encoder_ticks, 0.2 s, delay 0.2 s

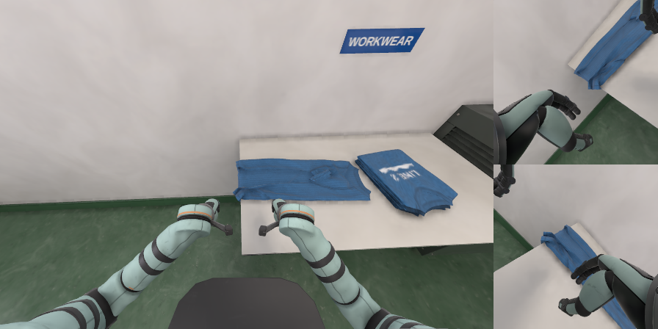R joints 6 12 -34 129 29 -117 74, 350 -112 142, 0 0 -100, 100 1 0, 38, tips 13 14 104, 18 65 105, 3 65 105. L joints 12 22 -40 130 37 -119 88, 351 101 145, 0 1 -100, -100 0 0, 38, tips 13 -14 104, 18 -65 105, 4 -65 105. Torso joints 357. Base. Head 0 45. Camera 88 -13 689, 69 0 -73, 0 -100 -1
2114,2185,1664,3513,2383,716,2884,38,13,14,104,18,65,105,3,65,105,2187,2300,1597,3523,2473,691,3049,38,13,-14,104,18,-65,105,4,-65,105,357,0,0,2048,2047,2559

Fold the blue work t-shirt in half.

2114,2185,1665,3512,2384,717,2884,38,13,14,104,18,65,105,3,65,105,2188,2300,1597,3521,2473,691,3049,38,13,-14,104,18,-65,105,4,-65,105,357,7,73,1938,2047,2558
